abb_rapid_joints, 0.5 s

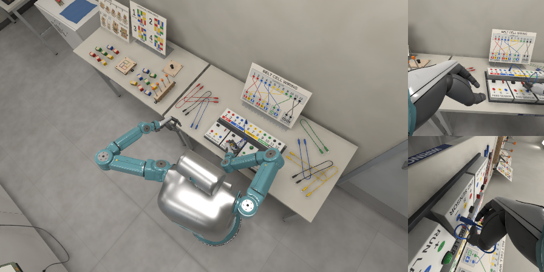R joints 91 13 -124 123 3 -93 50, 460 -42 902, 74 -42 -52, 50 87 0, 7, tips 18 31 106, 18 63 108, 6 43 73. L joints 64 113 -68 131 129 -25 16, 377 323 1061, 6 -70 -71, -100 -9 0, 9, tips 15 -29 125, 15 -64 126, 6 -44 75. Torso joints 298. Base. Camera -71 -246 2387, 31 27 -91, 41 -90 -13
T_ROB_R: MoveAbsJ [91.4,12.7,-124.1,122.6,2.8,-92.7,50.0], vmax, fine, tool0;
T_ROB_R: g_MoveTo 6.9;
T_ROB_R: Set_thumb [17.9,31.2,106.2];
T_ROB_R: Set_index [18.0,62.9,108.2];
T_ROB_R: Set_middle [6.1,43.3,73.4];
T_ROB_L: MoveAbsJ [64.4,112.8,-67.6,131.2,129.3,-25.4,15.9], vmax, fine, tool0;
T_ROB_L: g_MoveTo 9.4;
T_ROB_L: Set_thumb [15.5,-29.3,124.7];
T_ROB_L: Set_index [15.1,-63.8,125.5];
T_ROB_L: Set_middle [6.1,-43.6,74.8];
Set_torso [297.8];
Set_base [0.0,0.0,0.0];

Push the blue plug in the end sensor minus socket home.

T_ROB_R: MoveAbsJ [91.4,12.9,-124.0,122.7,2.8,-92.4,50.2], vmax, fine, tool0;
T_ROB_R: g_MoveTo 0.4;
T_ROB_R: Set_thumb [17.9,36.2,106.2];
T_ROB_R: Set_index [19.2,55.1,107.8];
T_ROB_R: Set_middle [6.1,43.4,74.5];
T_ROB_L: g_MoveTo 9.3;
T_ROB_L: Set_thumb [15.4,-29.5,124.7];
T_ROB_L: Set_index [14.8,-64.2,125.5];
T_ROB_L: Set_middle [6.0,-43.5,75.0];
